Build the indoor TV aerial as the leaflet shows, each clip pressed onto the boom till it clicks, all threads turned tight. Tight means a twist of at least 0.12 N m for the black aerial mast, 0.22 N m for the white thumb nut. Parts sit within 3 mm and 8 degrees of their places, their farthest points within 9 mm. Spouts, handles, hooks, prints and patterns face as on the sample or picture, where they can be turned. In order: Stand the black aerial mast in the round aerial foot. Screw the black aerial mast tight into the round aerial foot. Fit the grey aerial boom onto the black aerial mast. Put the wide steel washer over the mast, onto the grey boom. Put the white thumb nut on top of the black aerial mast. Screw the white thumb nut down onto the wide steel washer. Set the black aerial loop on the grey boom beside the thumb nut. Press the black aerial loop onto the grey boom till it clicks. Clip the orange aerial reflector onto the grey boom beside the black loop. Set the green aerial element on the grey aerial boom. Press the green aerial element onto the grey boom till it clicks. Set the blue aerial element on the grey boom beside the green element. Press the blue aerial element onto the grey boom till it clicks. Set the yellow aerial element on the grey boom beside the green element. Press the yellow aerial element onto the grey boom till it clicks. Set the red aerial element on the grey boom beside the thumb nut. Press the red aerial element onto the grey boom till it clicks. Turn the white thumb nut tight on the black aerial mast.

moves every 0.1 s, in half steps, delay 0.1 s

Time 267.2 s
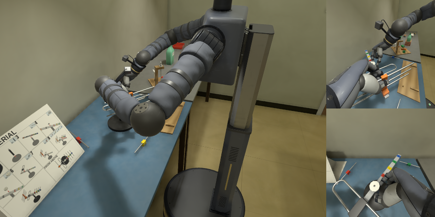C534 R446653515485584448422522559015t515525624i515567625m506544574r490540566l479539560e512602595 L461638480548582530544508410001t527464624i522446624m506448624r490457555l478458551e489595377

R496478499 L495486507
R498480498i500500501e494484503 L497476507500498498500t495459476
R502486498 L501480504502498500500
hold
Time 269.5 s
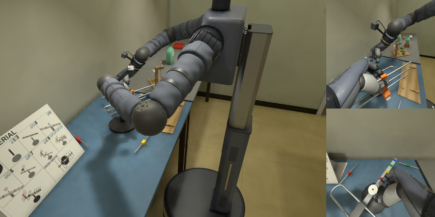C534 R445649515486584448422523559015t515525624i515568626m506544574r490540566l479539560e511599596 L463635480545583533542513410001t526463624i523444625m506449624r490457556l478458551e491592374

Li499509496
hold
L500500502
hold
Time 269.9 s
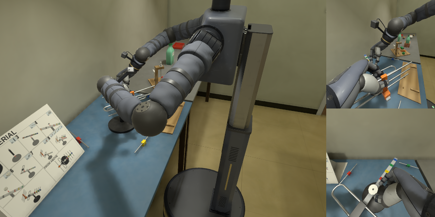C534 R445649515486584448422523559015t515525624i515568626m506544574r490540566l479539560e511599596 L463636480545583533542513410002t526464625i523445625m507449624r490457556l478458551e491592375

L500502502t495486496i499506498m499504499
Lt498495499i500502500m500501500
L500504500t500501500i500499500m500499500
Lt500502500i500498500m501498500
Lt499502500i500496500m500496500
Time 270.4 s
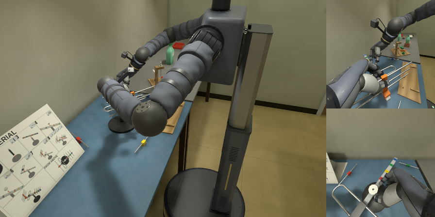C534 R445649515486584448422523559015t515525624i515568626m506544574r490540566l479539560e511599596 L463637480545583533542513410004t527466625i524444625m506449624r490457556l478458551e491593375

Lt499503500i500495500m500495500
L500498502t493510499i500489500m500486500r500502504l501502502
L500484502t490509499i500492500m500487501l501503503
L500468500t491505499i500494500r500502507l500502505
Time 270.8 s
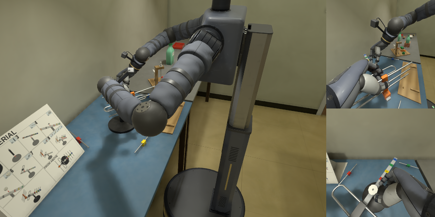C534 R445649515486584448422523559015t515525624i515568626m506544574r490540566l479539560e511599596 L463637480545583533542513410015t525470625i523438625m507442624r490458556l478459551e491593375

L500458500500498498500l500501504
L504456499497494496500t497499500m500498500
L510458499493488493500r500500502l501500502
L516464496488484488500r500500502
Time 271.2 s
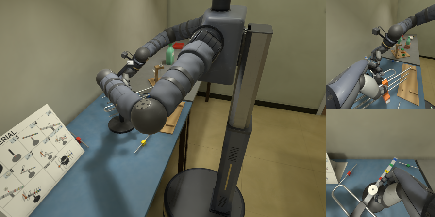C534 R445649515486584448422523559015t515525624i515568626m506544574r490540566l479539560e511599596 L463629480545583533544512411028t516475624i523432625m507432625r490460563l478461557e491590374

L521476489488482488500l500500502
L522488485490484489500r500500502l500500502
L520496485493488491500
L514502488495490493500
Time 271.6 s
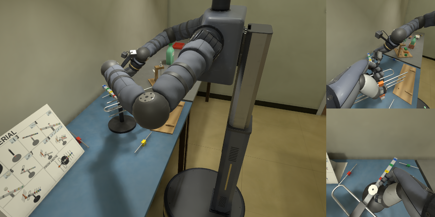C534 R445649515486584448422523559015t515525624i515568626m506544574r490540566l479539560e511599596 L467623478548582532555501417028t515475624i523432625m507431625r490460565l479461559e493583371

L507504493
hold
L500500500
hold
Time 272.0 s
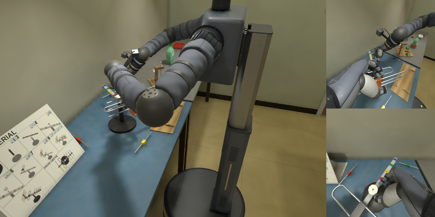C534 R445649515486584448422523559015t515525624i515568626m506544574r490540566l479539560e511599596 L469624476549581533559497419028t515475624i523432625m507431625r490460566l479461559e495580369

hold
L502506502498500500500
L502514502
R500504500 L500520502
R498510500 L496526499
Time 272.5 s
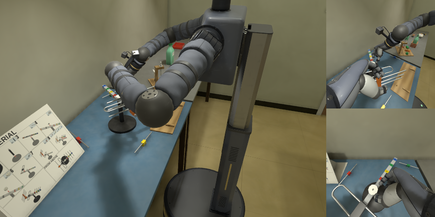C534 R445649515486584448422523559015t515525624i515568626m506544574r490540566l479539560e511599596 L469626476549581532559496419028t515475624i523432625m507431625r490460566l479461559e495581369

R498514500 L495528497498502498500
R498516500 L495530495496502499500
R496518501 L493532495496500499500m499493504
R496518501 L491534495496500499500m499488507
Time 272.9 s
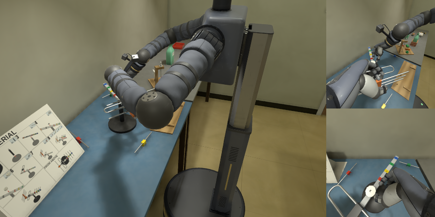C534 R445652515485584448422523559015t515525624i515568626m506544574r490540566l479539560e511601596 L469630476549581531558496419022t515475624i523432625m506443619r490460566l479461559e494583370

R496514501 L491530497m500483508
R496512503i499504500 L494524499m500479510
R496502501i499506500 L496508501m500474511
R496490501i498508501 L501492504502500498500m500471512
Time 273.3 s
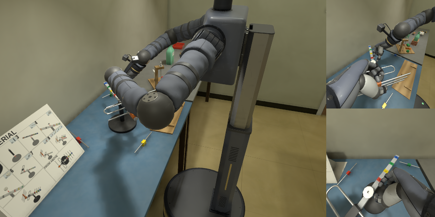C534 R446653515485584448422522559013t515525624i516563625m506544574r490540566l479539560e511602595 L468630475549582530558495419020t515475624i523432625m506447616r490460566l479461559e494584370

R496482501 L503482506m499469512
R500480500i500501500 L503478508502498500500m499470510
Ri500498500 L496486513502498500500
R500494500 L487496518504500501500m500491502
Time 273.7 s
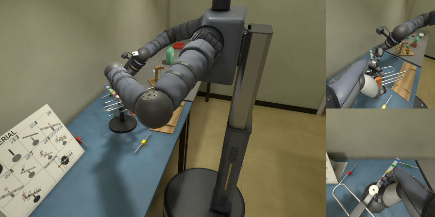C534 R445649515486584448422523559016t515525624i515570625m506544574r490540566l479539560e511600596 L469626476549581532559497419035t515475624i523432625m505417630r490460566l479461559e495582370

Ri500499500 L480502517504500501500m501514496
L482508513504500501500m501519495
R500500500 L489520508502500502500m501515496e491506507
L498530502m500507498e496502503
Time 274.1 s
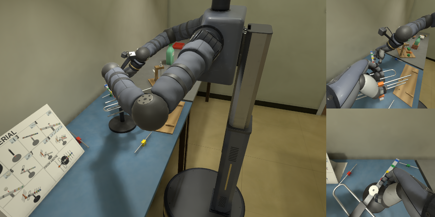C534 R445649515486584448422523559016t515525624i515569625m506544574r490540566l479539560e511600596 L465627480548581535559499419030t515475624i523432625m506427626r490460566l479461559e492586372

L500530500e500508502
L502526500t500497500i500503501m500505500
L500516500t500496500m500505500
Lt500496500i500504500m500505500
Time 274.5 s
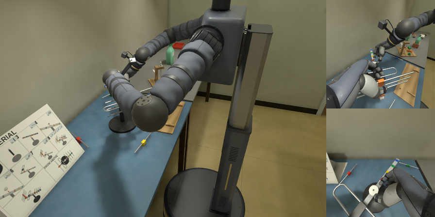C534 R445649515486584448422523559016t515525624i515569625m506544574r490540566l479539560e511600596 L465633480548581534559500419026t515474624i524433626m506433625r490460566l479461559e492587373

L500502500t500496500i500506500m500505500
Lt500496500i500506500m500505500
Lt500496500i500505500m500505500
Lt500496500i500506500m500505500
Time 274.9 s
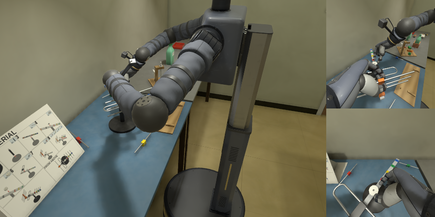C534 R445649515486584448422523559016t515525624i515569625m506544574r490540566l479539560e511600596 L465633480548581535559500419014t515469624i524440626m506439625r490460566l479461559e492588373

Lt500496500i500506500m500505500
Lt499496500i500506500m500505500
Lt499500500m500501500
Lt500492498i499505498m500504498r500500499l500500499
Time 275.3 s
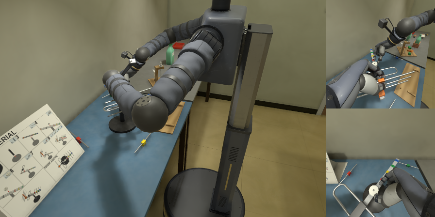C534 R445649515486584448422523559016t515525624i515569625m506544574r490540566l479539560e511600596 L465633480548581535559500419007t515466625i524445626m506444626r490460566l479461559e492588373

L502498500t502485494i498507496m499507496r500500497l500500497
L502496500t502479492i498510495m499509495l501500497
Lr500500497
L500496500t503481493i498510496m500510495r500500497l501499497
L500496500m500511495
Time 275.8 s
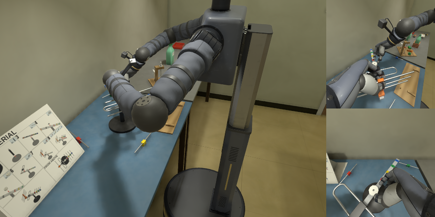C534 R445649515486584448422523559016t515525624i515569625m506544574r490540566l479539560e511600596 L465633480548581534559500419004t514464624i524446625m506444625r491460563l479461557e492587373

Lt504481493r499500497
Lr499500497l500500498
Lt503485495i497507497m499508496r500500498
L502500500t501495499i499502499m500503499r500500501l501500500
L502502500t500501500i500499500m500499500r501500502l500500501
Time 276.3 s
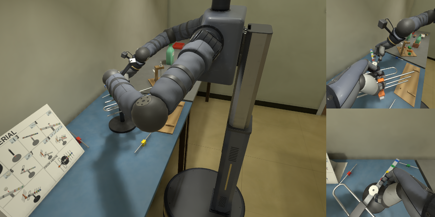C534 R445649515486584448422523559016t515525624i515569625m506544574r490540566l479539560e511600596 L465633480548581534559500419004t515464624i524446625m507444625r490460559l479460553e492587373

Lt500502500i501498500m500498500
R500496502i500499500 L498498500t500503500i501497500m500496500r500500501l500500501
R497474509t501505499i501494499m500500499r500500499l500500499e495478507 L498484500t500504500i500496500m500496500
R493452521t500499500i500499500m499500500r499500500l501500500 L500468500t501510500i500488500m500490500r499500502l500500502
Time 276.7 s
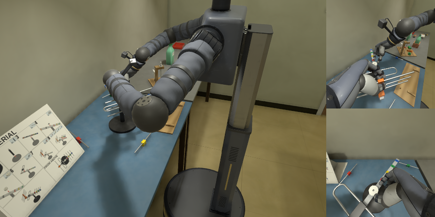C534 R445649515486584448422523559016t515525624i515569625m506544574r490540566l479539560e511600596 L465633480548581535559500419009t514467624i525444625m507442625r491460561l479460554e492587373

R484454553t501506499i501494499m500500499r500500499l500500499 L502456500i499489500r499500503l500501504
R476470582502500502500t499498501i499503501m500500501r500500501l500500501 L502448500t501504500r500499503
R470492597505500503500t500499501 L500442502r500500502
R470514599505502503500e536484541 L500442502r500500502l500500502
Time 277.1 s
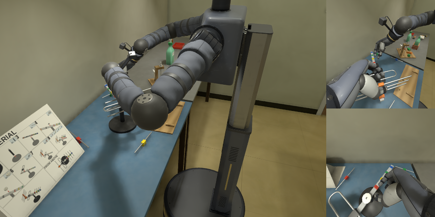C534 R442640525485585449422522559010t516529624i516564625m506543573r490540566l479539559e514593603 L465624480547581535559500419028t515476624i524433625m507433625r490460564l479461558e492584372

R470534596505502503500i500501500 L500452500
R469544592507502505500 L500462500
R473552589507502507500 L500478500r500500501
R473554587507502507500
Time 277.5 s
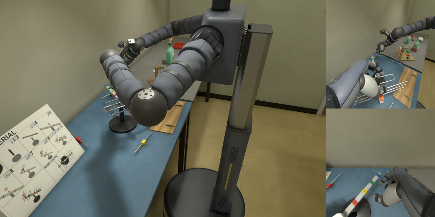C534 R435646546482586453422517561015t515526625i515568626m506543574r490540567l479539560e521592610 L465614480547581534559500419027t515475624i524432625m507432625r490460565l478461559e491582372

R472556585507504505500e517510508
R474556583507504505500e510510502
R476554572507502505500e508512501
R479548562507502505500 Lm499500500
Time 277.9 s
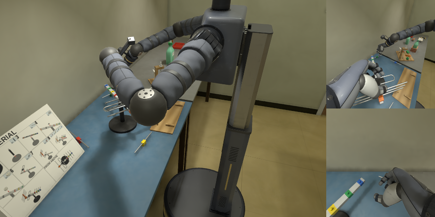C534 R429658565478588457423511563015t515526625i515568626m506543574r490540567l479539560e526595612 L465613480548581534559500419027t515475624i524432625m507432625r490460566l478461560e491582372

R481536547
R487526534505502503500
R495514519
R499504506
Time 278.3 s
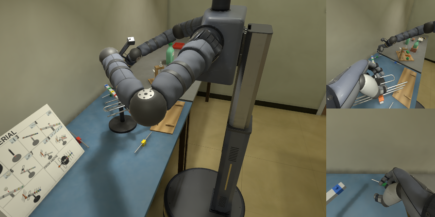C534 R425667576475588461423507564015t515526625i515568626m506543574r490540567l479539560e526598611 L465613480548581535559500419027t515475624i524432625m506432626r490460566l478461560e491582372

hold
hold
R494514513
R488530528502502502500
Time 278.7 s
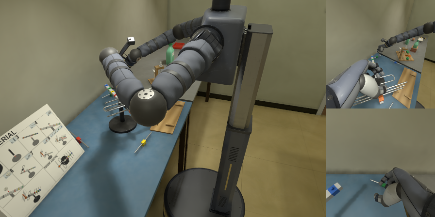C534 R424667577474589461423506564015t515526625i515568626m506543574r490540567l479539560e526598611 L465613480548581535559500419027t515475624i524432625m506432626r490460566l478461560e491582372

R484542543505502503500
R481546547505500503500
R480544545505502503500
R480536541505502503500
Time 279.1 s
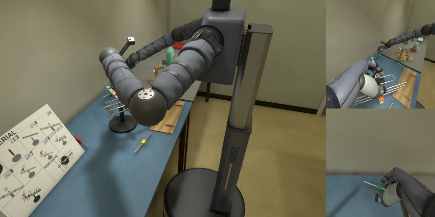C534 R420677586473589464424503565015t515526625i515568626m506543574r490540567l479539560e525601608 L465613480548581534559500419027t515475624i524432625m506432626r490460566l478461560e491582372

R483528533
R485520524
R492510513500502502500
hold
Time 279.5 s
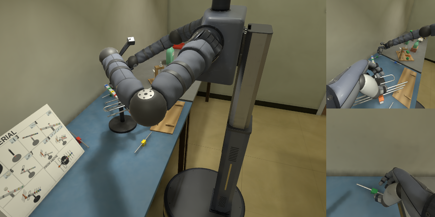C534 R417682593471589465424501565015t515526625i515568626m506543574r490540567l479539560e521604604 L465613480548581535559500419027t515475624i524432625m506432626r490460566l478461560e491582372

hold
R500498500
R498502498
R493520495500498500500e485506484
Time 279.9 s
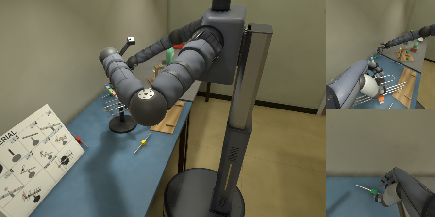C534 R417682593470589466425500566015t515526625i515568626m506543574r490540567l479539560e521604604 L465613480548581534559500419027t515475624i524432625m506432626r490460566l478461560e491582372

R489538492500498502500e479514471
R489542492
R493540493t500505500i500495500
R495534495t500506500i500494500
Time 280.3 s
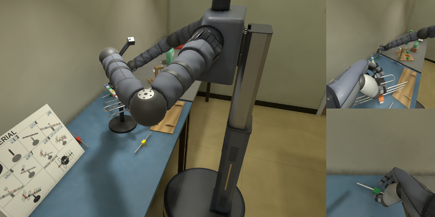C534 R415690591470589465424500565015t515526625i515568626m506543574r490540567l479539560e518607599 L465613480548581534559500419027t515475624i524432625m506432626r490460566l478461560e491582372

R497528494t500506500i500494500
R498514498t500505500i501493500
R500506500t500505500i501494500
Rt500501500
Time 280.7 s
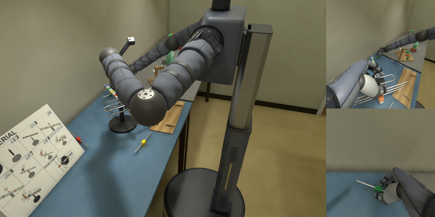C534 R414694591470589466424500565005t515532625i516561626m506543574r490540567l479539560e516610594 L465613480548581535559500419027t515475624i524432625m506432626r490460566l478461560e491582372

Rt500508497i501492497m500500499r500500499l500500499
Rt501515495i502485494m500500497r500500497l501500497
R500500500t502522492i503480491
Rt502521492i503481492m500500497r500500497
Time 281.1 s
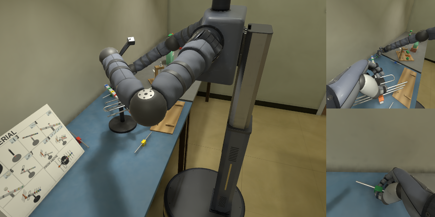C534 R414695591470589466424500565003t515533624i516559626m506544573r490540565l479539558e516610593 L465613480548581535559500419027t515475624i524432625m506432626r490460566l478461560e491582372

Rm500500497r500500497l501500497
Rm500500497r500500497
Rt502520493i503480492m500500497r500500497
R500496500m500500497r500500497l500500498 L500500500500502502500
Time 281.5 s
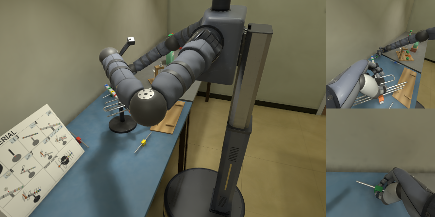C534 R414694591470589466424500565002t515534624i516559625m506544569r490540561l479539555e516610593 L465613480548581535559500419027t515475624i524432625m506432626r490460566l478461560e491582372

R500480500 L499496504497508505500
R500462500i504480492m500500497r500501497l500500498 L495490507495516509500
R502440498500504498500 L492486511494522513500
R505424491500508498500m500500497l500501498 L490484514490526516500
